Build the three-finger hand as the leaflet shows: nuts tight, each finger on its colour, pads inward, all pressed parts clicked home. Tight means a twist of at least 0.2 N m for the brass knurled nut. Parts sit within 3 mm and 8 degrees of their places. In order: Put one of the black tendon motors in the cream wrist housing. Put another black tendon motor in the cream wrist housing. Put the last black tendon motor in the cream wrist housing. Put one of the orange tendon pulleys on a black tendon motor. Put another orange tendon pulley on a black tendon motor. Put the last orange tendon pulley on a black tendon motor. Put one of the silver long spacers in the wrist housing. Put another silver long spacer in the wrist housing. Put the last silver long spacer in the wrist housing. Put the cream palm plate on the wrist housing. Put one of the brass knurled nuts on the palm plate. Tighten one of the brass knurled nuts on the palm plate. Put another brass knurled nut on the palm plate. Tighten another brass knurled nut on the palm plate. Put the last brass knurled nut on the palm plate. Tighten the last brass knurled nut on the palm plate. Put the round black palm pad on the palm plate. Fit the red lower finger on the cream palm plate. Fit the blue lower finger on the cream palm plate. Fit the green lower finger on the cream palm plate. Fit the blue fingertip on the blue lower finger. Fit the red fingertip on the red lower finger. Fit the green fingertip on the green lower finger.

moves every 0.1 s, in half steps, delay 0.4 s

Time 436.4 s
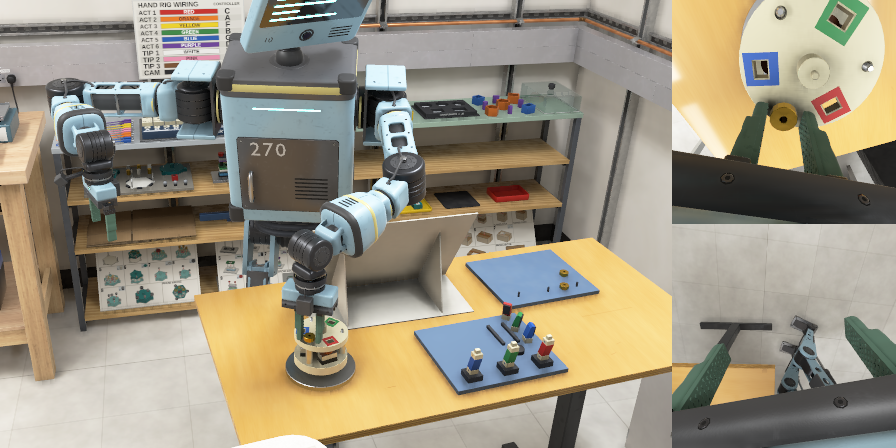C527 R365716663499600501445499584110e329655730 L492742589499600499600501493032e545669643

L500500500500384500500
L500500500500384500500
L500500500499384502500e497496501
L500502500499384502500
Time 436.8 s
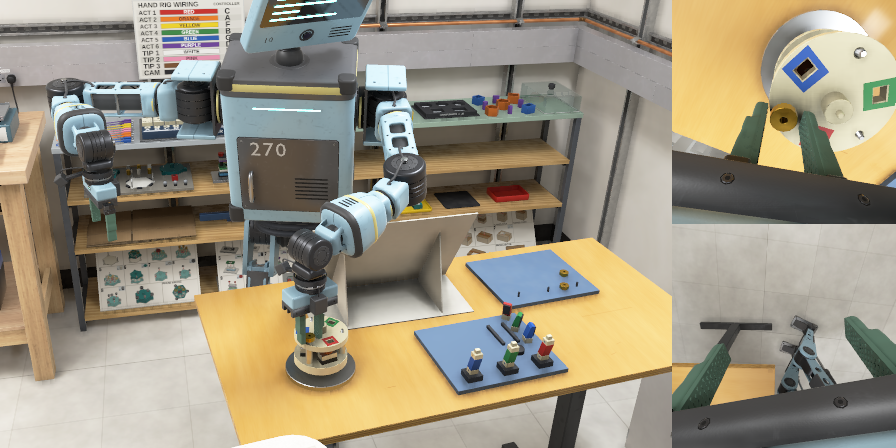C527 R365716663499600501445499584110e329655730 L492742588501600499562500579032e544670643

L500500500500384500500
L499504502500384500500
L500500500500384500500
L502500501500384500500
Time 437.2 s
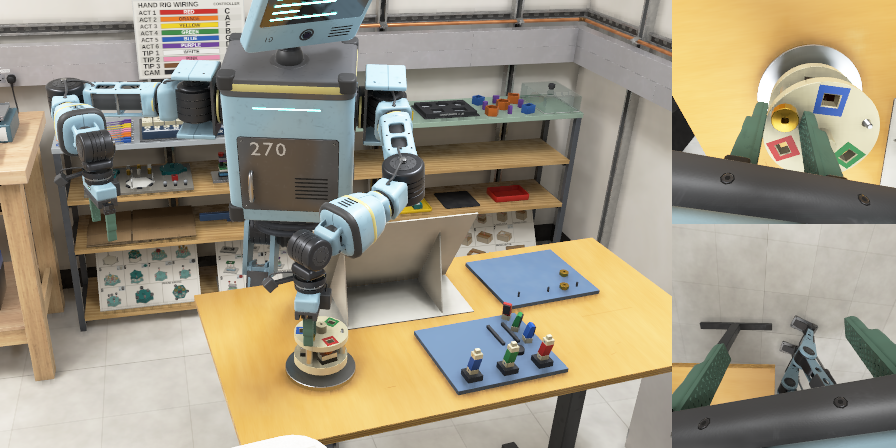C527 R365716663499600501445499584110e329655730 L492742588501600499491501600032e544669644

L499500502500384500500
L499500502500384500500
L500500500500384500500
L501500498500384500500
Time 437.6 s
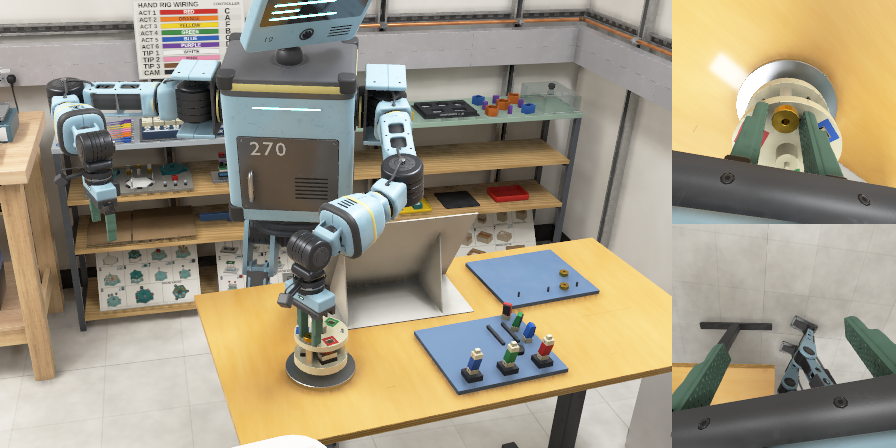C527 R365716663499600501445499584110e329655730 L492742589501600501418500557032e543670644

L501500498500384500500
L500500500498386499500
L499500502498384499500
L499500502500384500500
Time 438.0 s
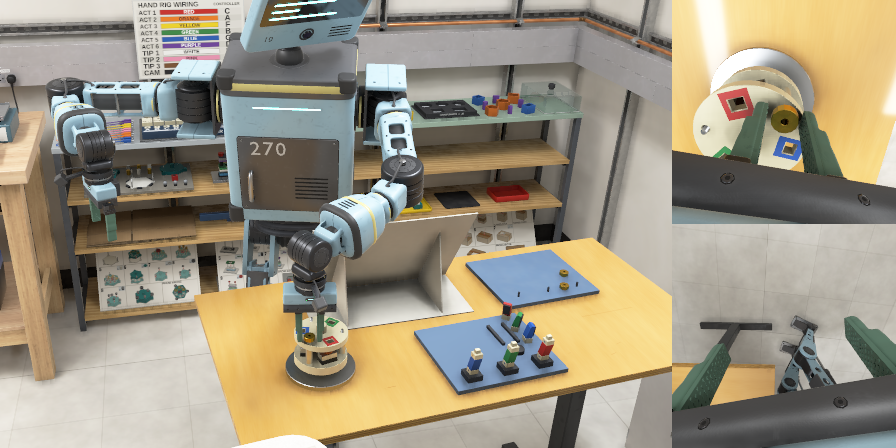C527 R365716663499600501445499584110e329655730 L492742589500600501403500474032e543671644

L500500500499384502500
L501500498499384502500
L500500500500384500500
L500500500500418500500
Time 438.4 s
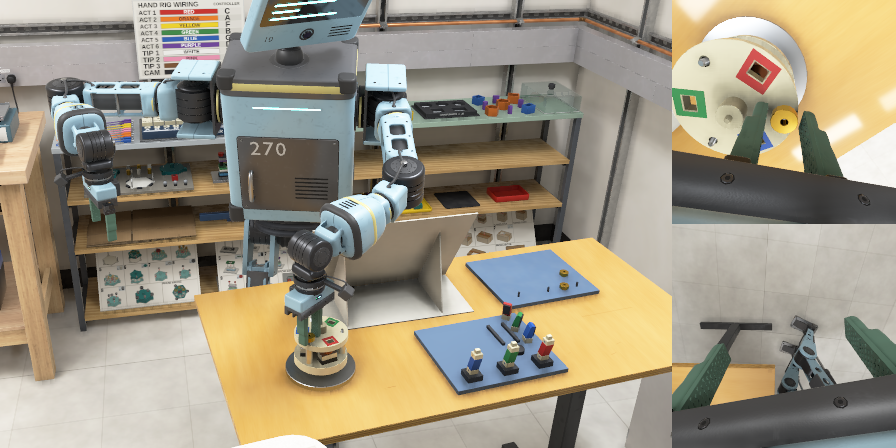C527 R365716663499600501445499584110e329655730 L492742589500600501467501406032e544672644

L498500499500466500500
hold
L500500500
L502500501500500500483
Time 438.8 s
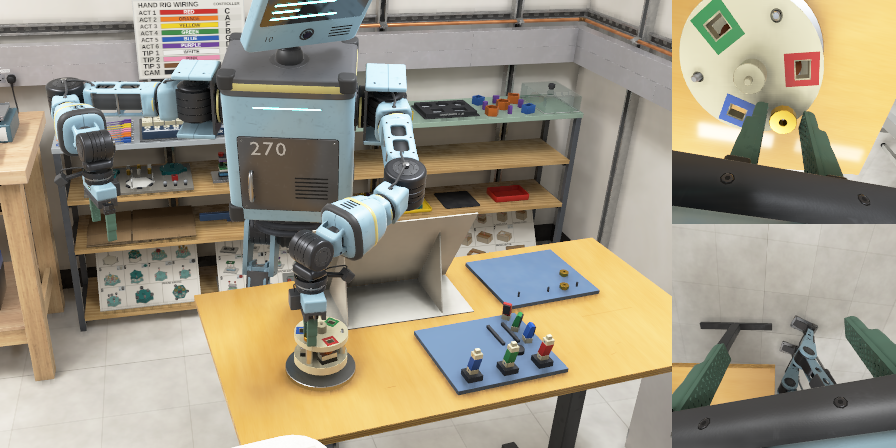C527 R365716663499600501445499584110e329655730 L492742589499600500532500405032e544673644

hold
L500500500
hold
L501500498500502500500
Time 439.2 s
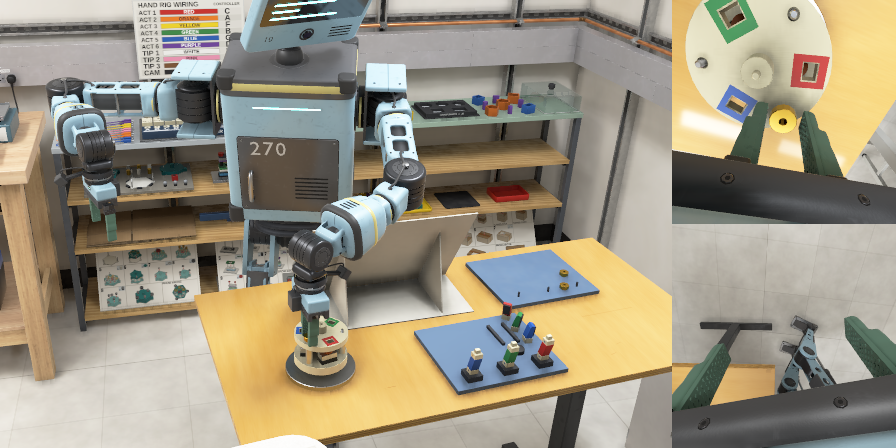C527 R365716663499600501445499584110e329655730 L492742589499600500535500406024e544673644

L501500498500536500500
L501500498500582500500
L500500500500608500500
L500500500500614500500
L500500500500616500500
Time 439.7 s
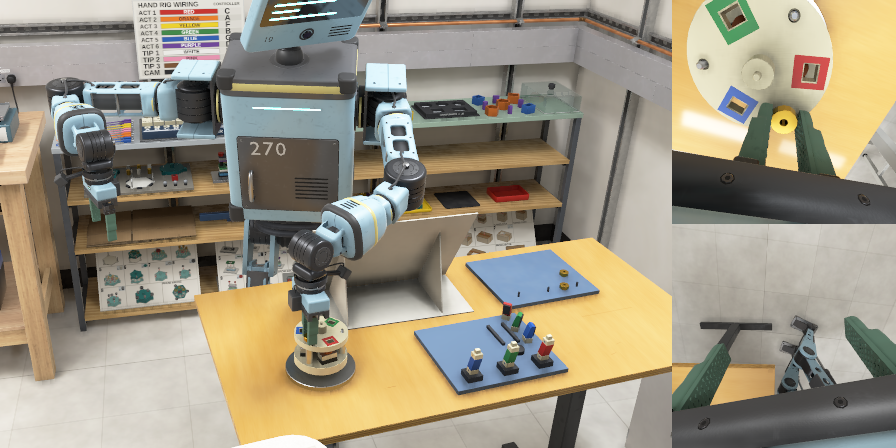C527 R365716663499600501445499584110e329655730 L492742589499600500517500401023e544673644

L500500500500616500500
L500500500501616498500
L500500500501616498500
L500500500500616500500
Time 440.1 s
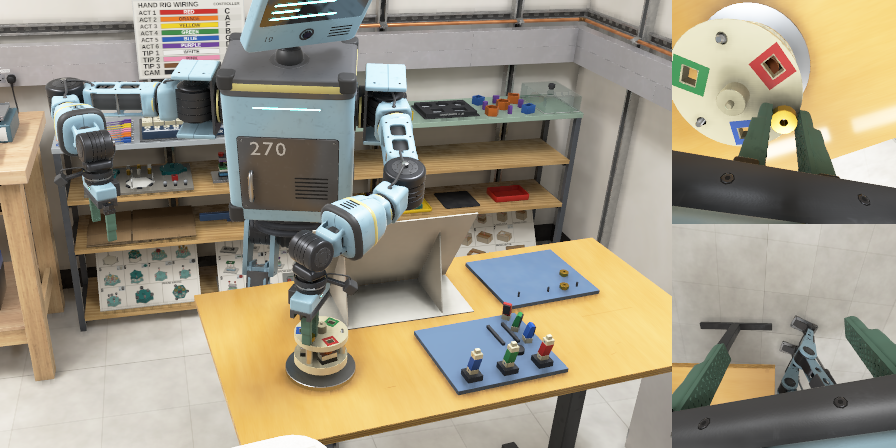C527 R365716663499600501445499584110e329655730 L492742589499600501446500416023e544672644

L502500501500616500500
L502500501500614500500
L502500501500616500500
L502500501500594500500
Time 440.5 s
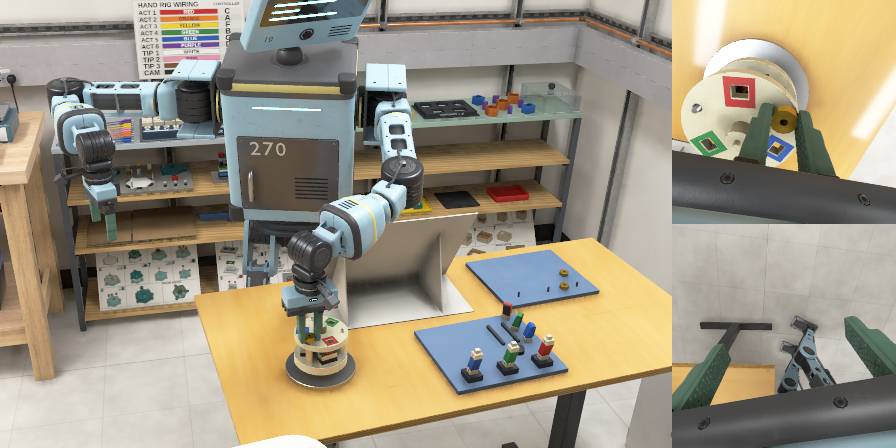C527 R365716663499600501445499584110e329655730 L492742589500600501400500498023e543672644

L503500499500562500500
L503500499500544500500
L503500499498538499500
L503500499498538499500
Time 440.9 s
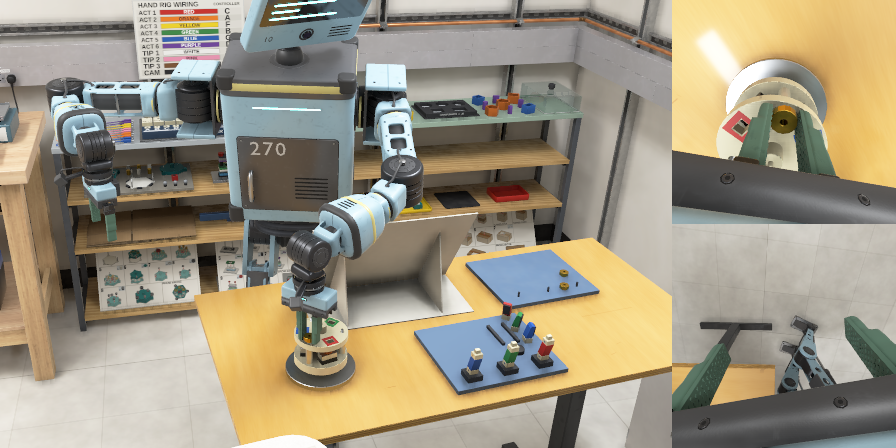C527 R365716663499600501445499584110e329655730 L492742589500600500425500566023e543671644

L503500499500540500500
L503500499501560498500
L503500499501590498500
L501500498500610500500
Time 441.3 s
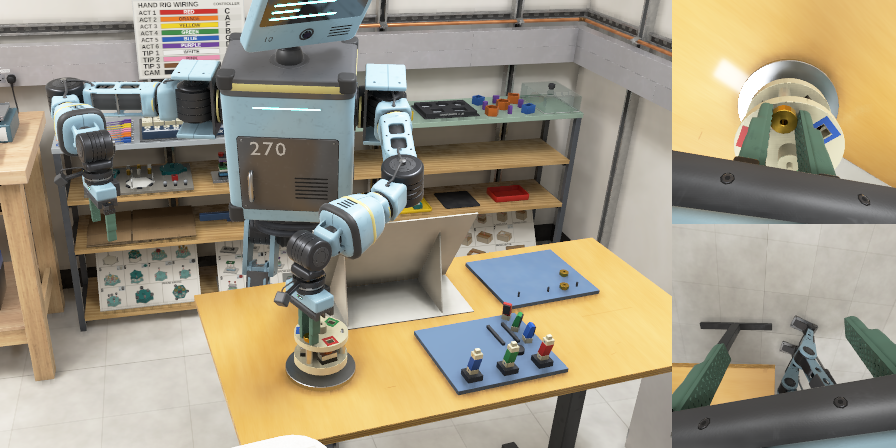C527 R365716663499600501445499584110e329655730 L492742589500600500448500585023e544671644

L501500498500616500500
L501500498500616500500
L501500498500616500500
L501500498500616500500
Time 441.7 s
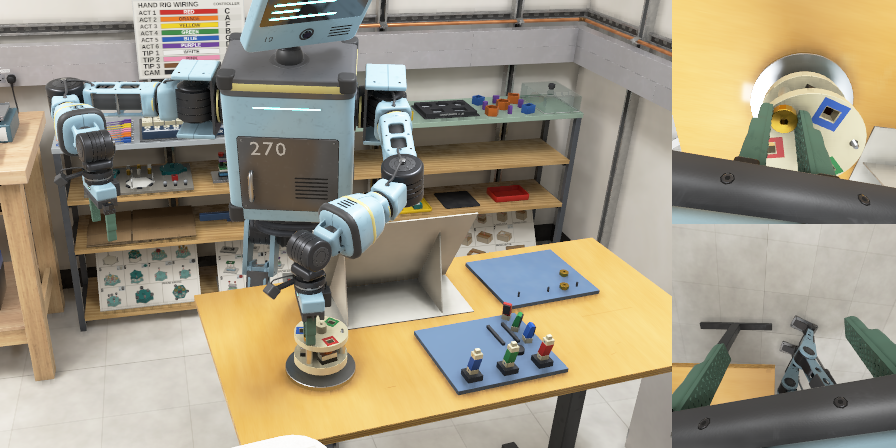C527 R365716663499600501445499584110e329655730 L492742589501600500514500599023e544670644

L501500498500614500500
L501500498500594500500
L501500498500562500500
L501500498500544500500
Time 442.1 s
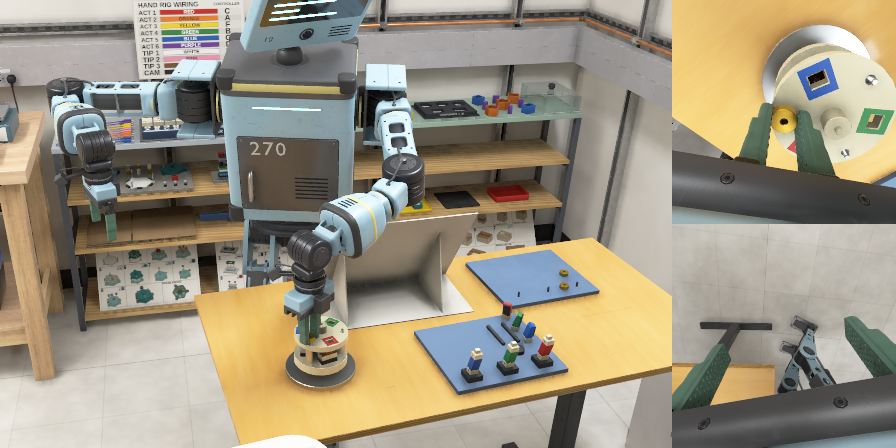C527 R365716663499600501445499584110e329655730 L492742589500600499578500563023e544670644

L501500498500538500500
L501500498500538500500
L501500498500538500500
L501500498500560500500
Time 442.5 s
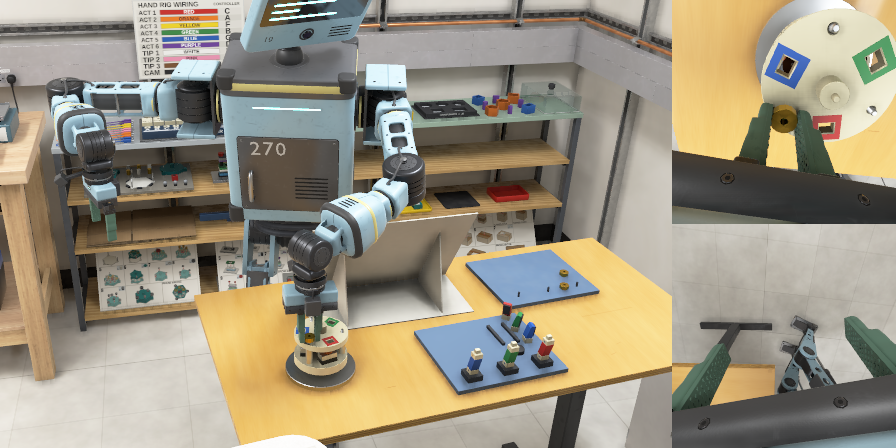C527 R365716663499600501445499584110e329655730 L492742589499600500600501509023e544670644

L501500498500590500515
L501500498500576500508
L500502500500532500500
L499502502500474500500
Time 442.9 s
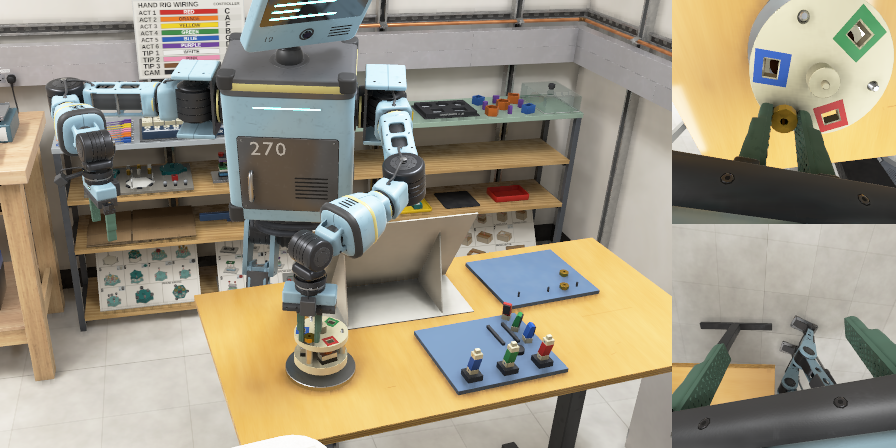C527 R365716663499600501445499584110e329655730 L492742589499600500598501478023e544670644

L499500502500420500500
L500498500500392500500
L500500500500384500500
L500500500500384500500e499496497
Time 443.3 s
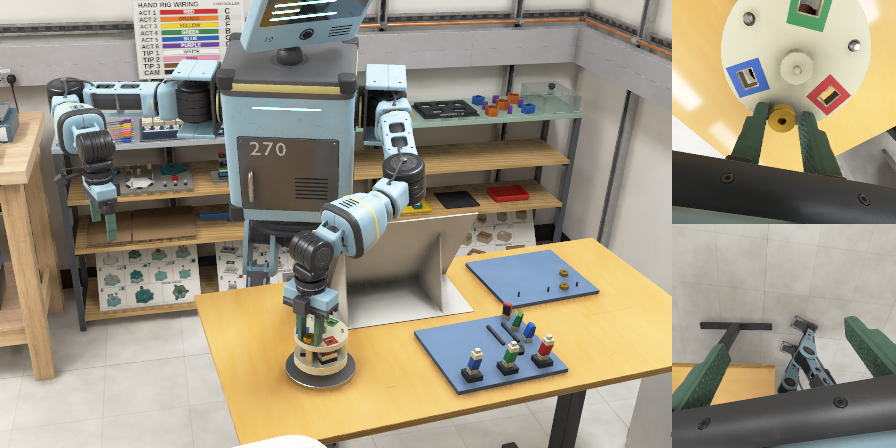C527 R365716663499600501445499584110e329655730 L492743589499600500589501455031e544670644

L500500500500384500500
L500500500499384502500
L500498500499384502500
L500500500500384500500
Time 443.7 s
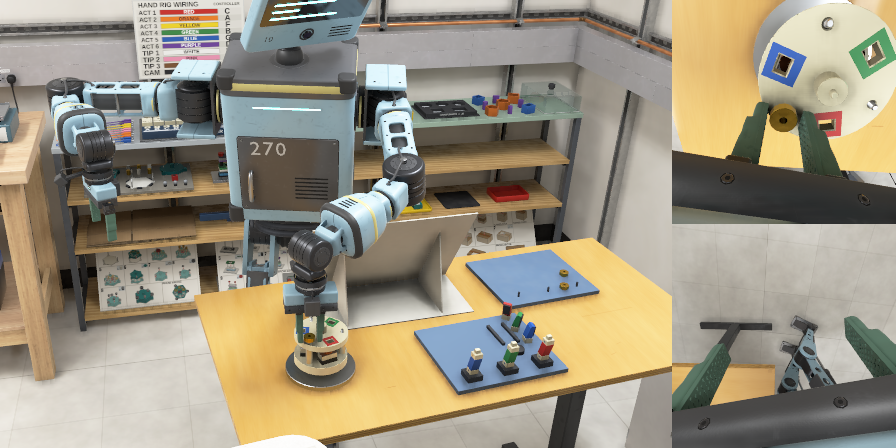C527 R365717663499600501445499584110e329655730 L492743589500600500589500546031e544670644

L500500500500384500500
L500500500500384500500
L500500500500386500500
L500500500500384500500
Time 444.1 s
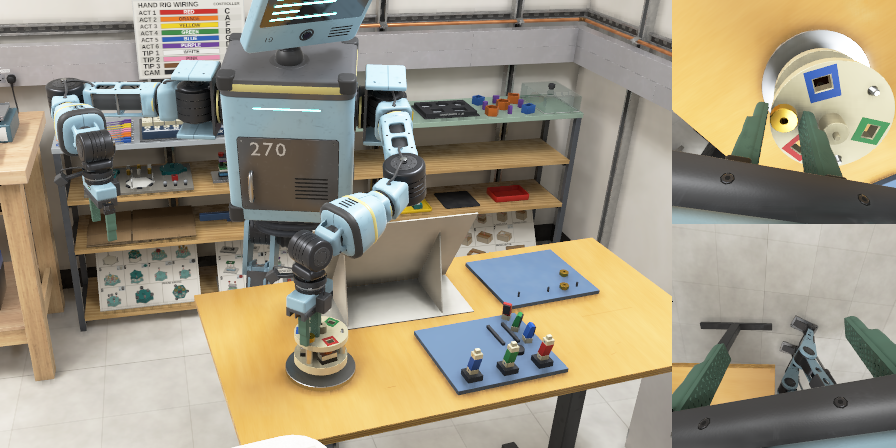C527 R365716663499600501445499584110e329655730 L492742589501600500522500598031e544670643

L500500500500384500500
L499500502500384500500
L499500502500386500500
L500500500500384500500
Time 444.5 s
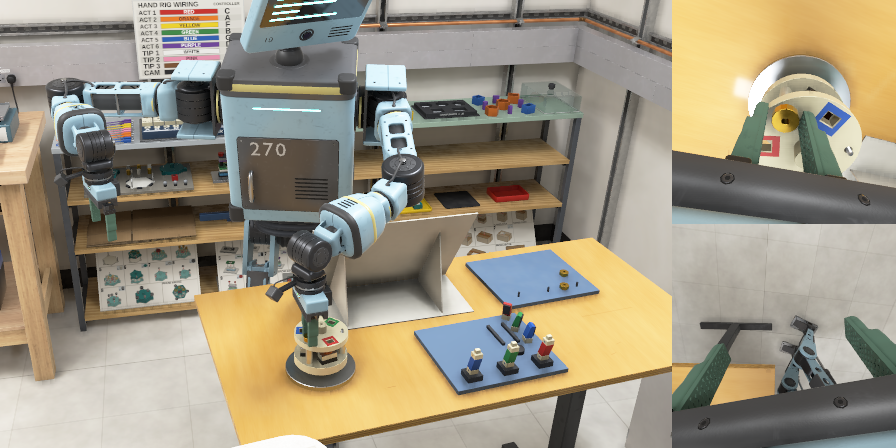C527 R365716663499600501445499584110e329655730 L492742589501600500449500586031e544670644

L501500498498384499500
L500500500498384499500
L500500500499384502500
L500500500499382502500
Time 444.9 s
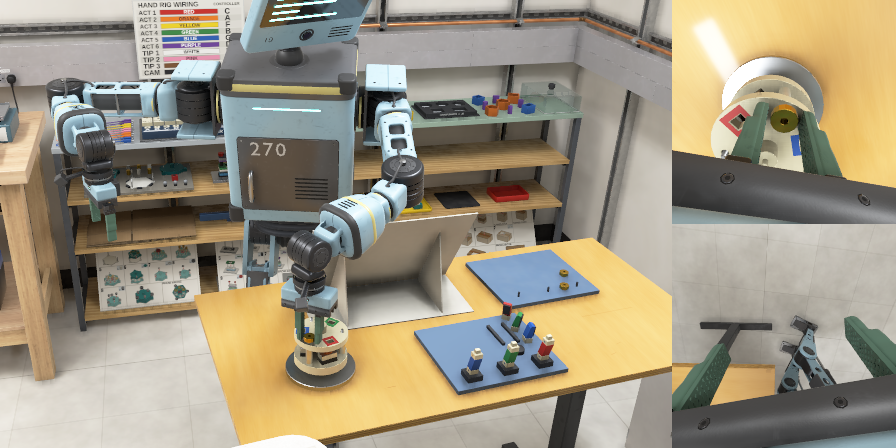C527 R365716663499600501445499584110e329655730 L492742589500600501401500517031e543671644

L500500500500384500500e500496500
L500500500500386500500
L498498499500384500500
L500500500502384501500
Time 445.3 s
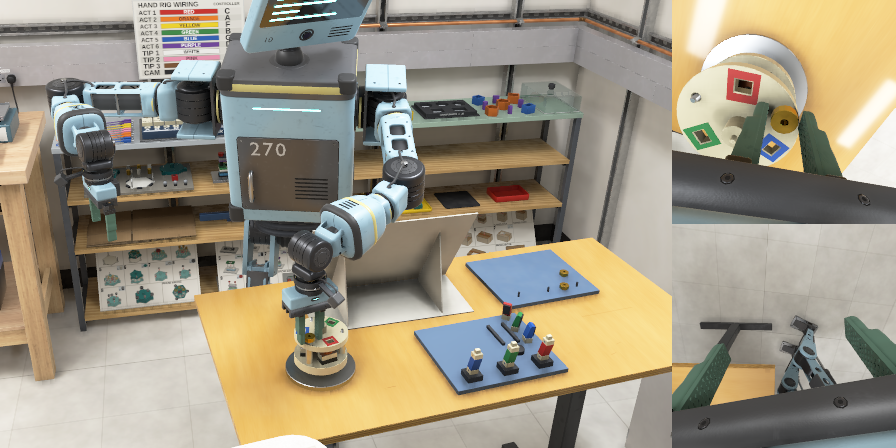C527 R365716663499600501445499584110e329655730 L492742589500600500424500435031e544672644

L500500500500386500500
L502500501500418500500
L500500500500466500500
L500500500500492500500
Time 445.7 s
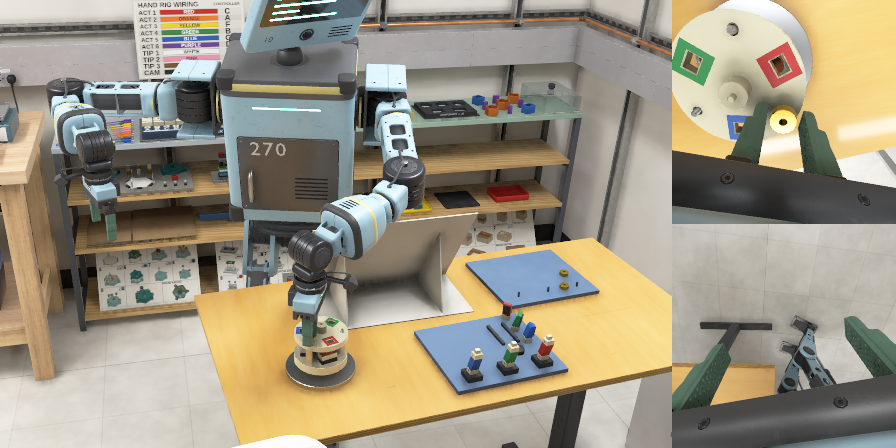C527 R365716663499600501445499584110e329655730 L492742589499600501500501400031e544672644

hold
L500500500500500500484
hold
hold
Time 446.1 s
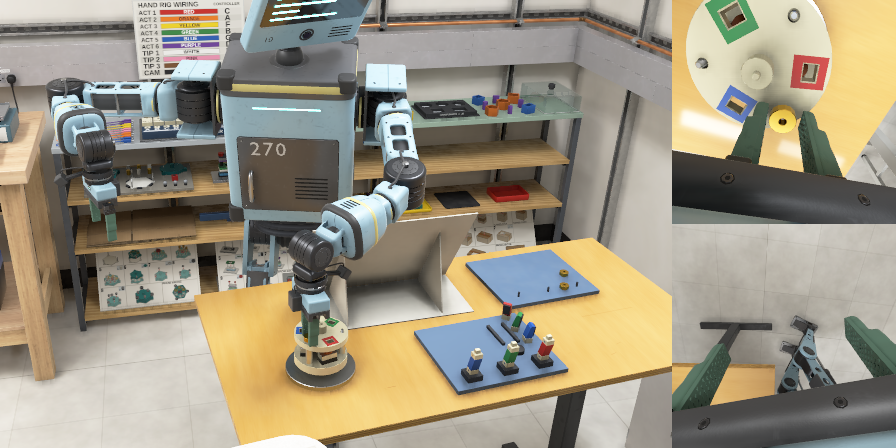C527 R365716663499600501445499584110e329655730 L492742589499600500536500407031e544672644

hold
L501500498500502500500
L501500498500536500500
L501500498500582500500
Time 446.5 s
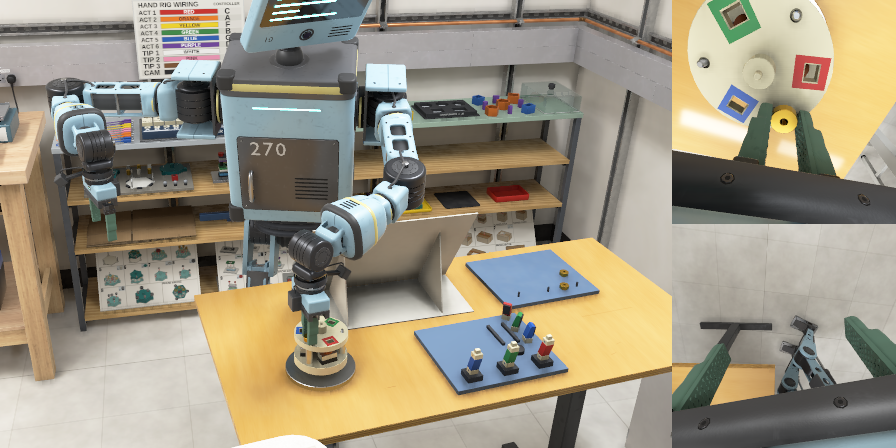C527 R365716663499600501445499584110e329655730 L492742589499600500536501407023e544672644

L501500498500608500500
L500500500500614500500
L500500500500616500500
L500500500500616500500
L500500500500616500500
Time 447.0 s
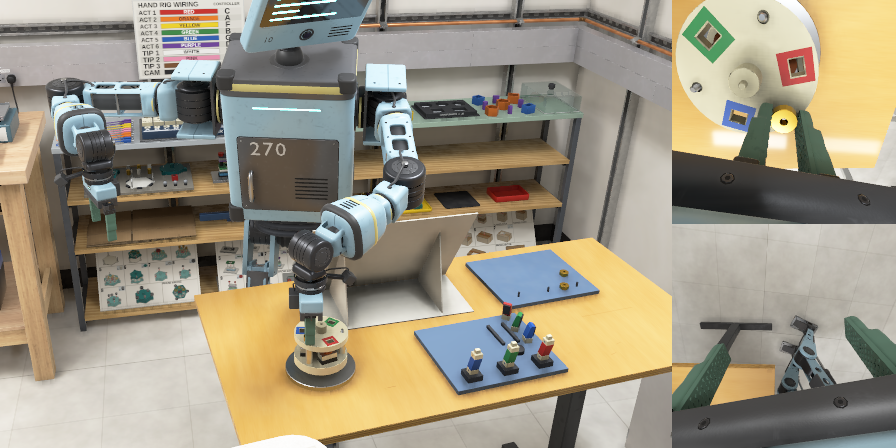C527 R365716663499600501445499584110e329655730 L492742589499600501476501403023e544672644

L500500500500618500500
L500500500500616500500
L502500501500616500500
L502500501500616500500
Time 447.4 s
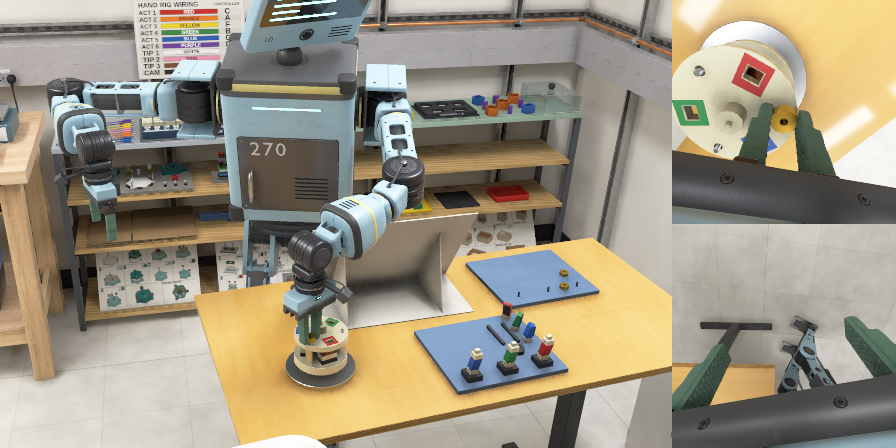C527 R365716663499600501445499584110e329655730 L492742589500600501410500455023e544671644

L503500499500616500500
L503500499500616500500
L503500499498614499500
L503500499498616499500
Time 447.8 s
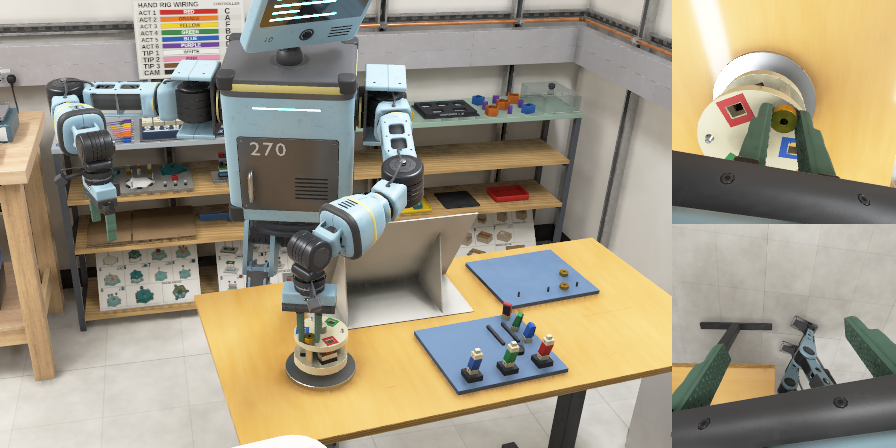C527 R365716663499600501445499584110e329655730 L492742589500600501408500540023e543671644

L503500499501616498500
L503500499501616498500
L501500498500616500500
L501500498500616500500
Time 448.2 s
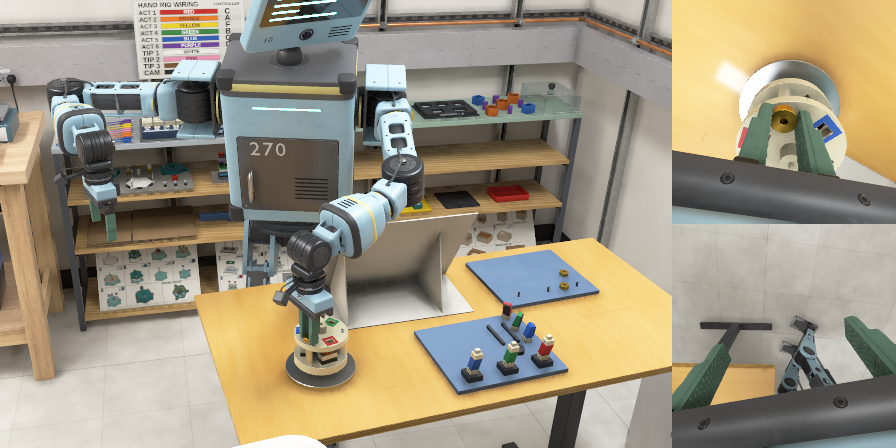C527 R365716663499600501445499584110e329655730 L492742589500600500460500592023e544670644

L501500498500616500500
L501500498500616500500
L501500498500616500500
L501500498500616500500
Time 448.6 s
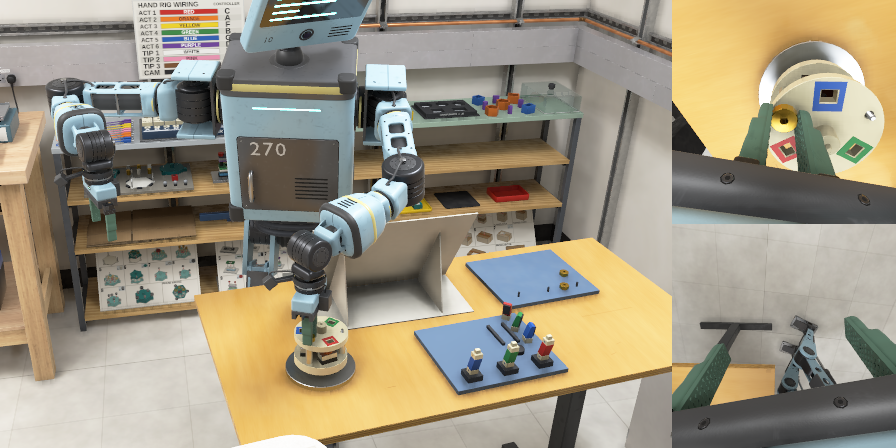C527 R365716663499600501445499584110e329655730 L492742589500600500544500590023e544670644

L501500498500616500500
L500500500500490500500
hold
hold
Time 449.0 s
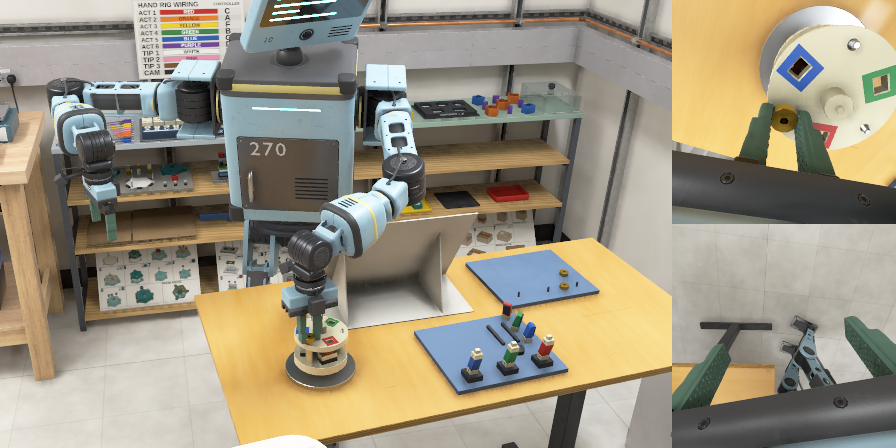C527 R365716663499600501445499584110e329655730 L492742589500600500597500524023e544670644

hold
L500500500500500500490
hold
L500500500500508500500
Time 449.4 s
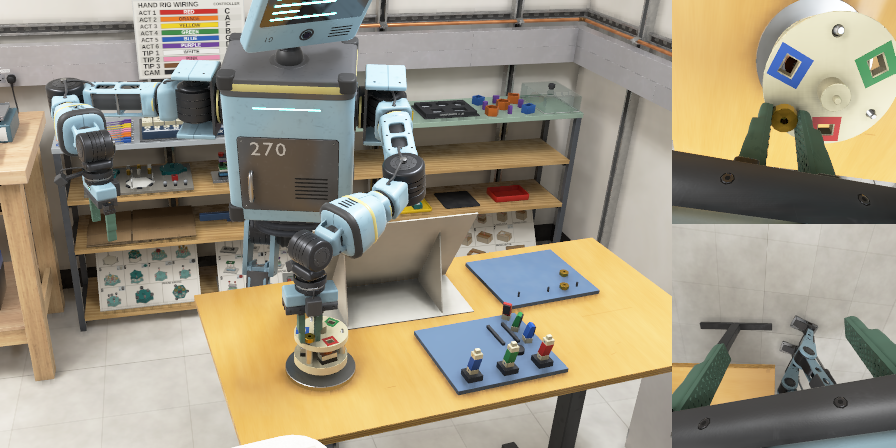C527 R365716663499600501445499584110e329655730 L492742589500600499596500528023e544670644

L500500500500520500500
L500500500500526500500
L500500500500528500500
L500500500500528500500
L500500500500528500500
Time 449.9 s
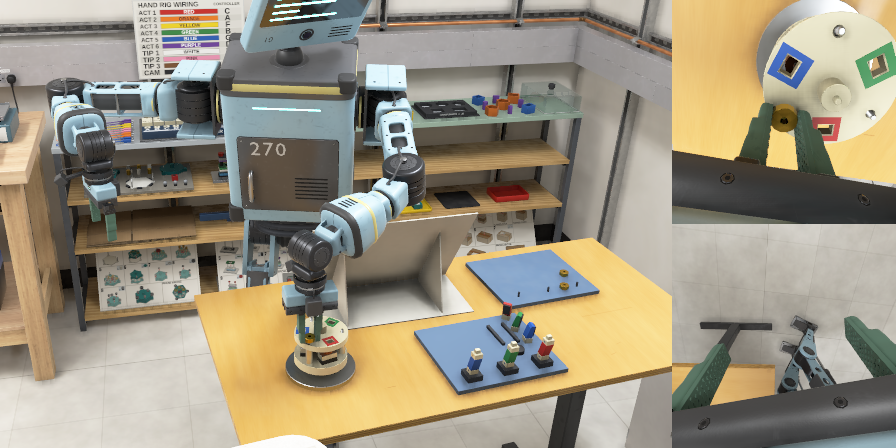C527 R365716663499600501445499584110e329655730 L492742589500600500598500520022e544670644

L500500500500520500500
L500500500500510500500
hold
L500500500500504500500
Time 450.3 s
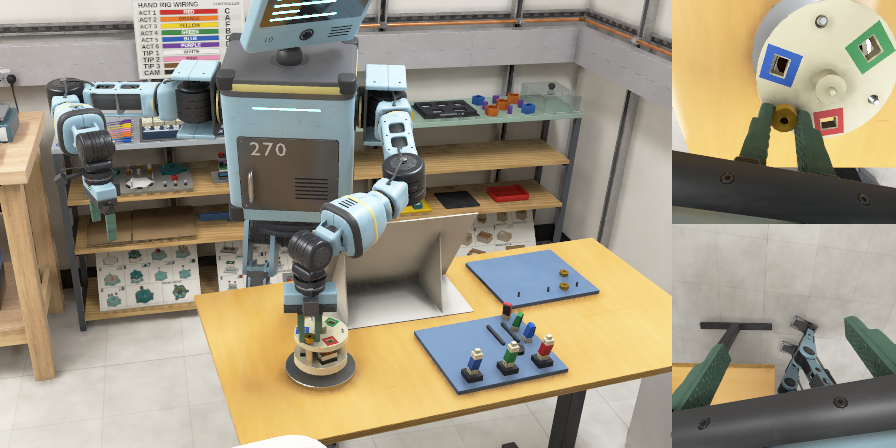C527 R365716663499600501445499584110e329655730 L492742589500600500600500503023e544670644

hold
hold
L500500500500502500514
L500500500500502500510
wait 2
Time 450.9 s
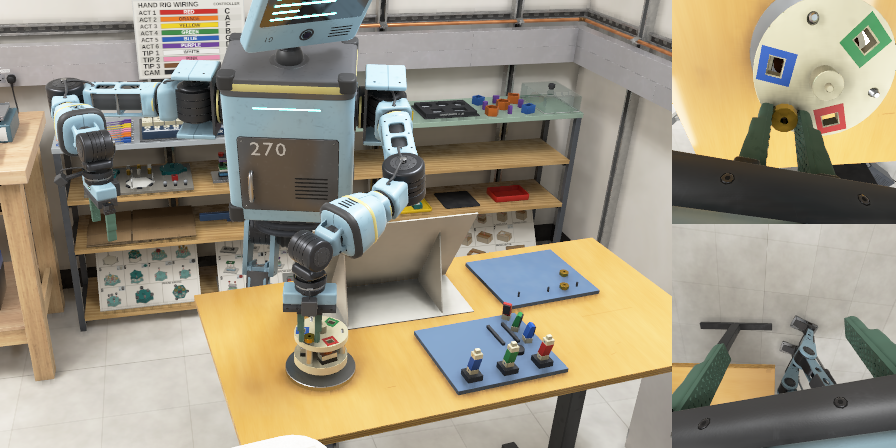C527 R365716663499600501445499584110e329655730 L492742589500600500600500500023e544670644

hold
hold
L502480501
L507458504500498500500
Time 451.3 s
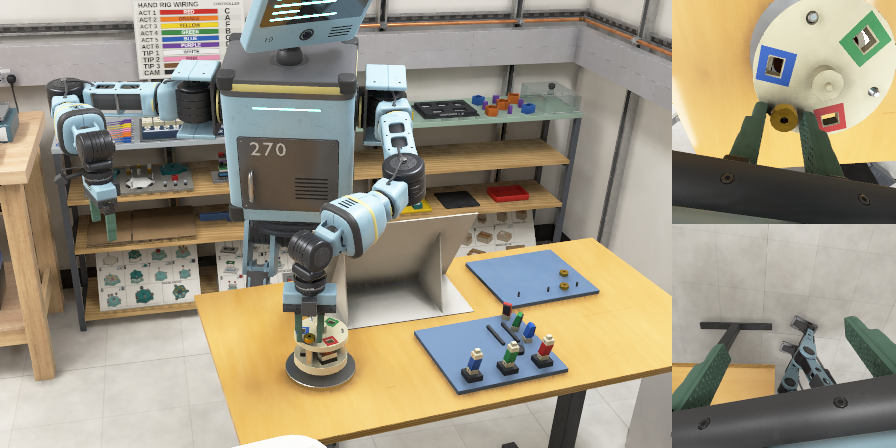C527 R365716663499600501445499584110e329655730 L492742589500600500600500499033e544670643

L532440516500490500500
L563440532500482500504
L589452543500474500500
L600470551502470501500
L605480554502470501500
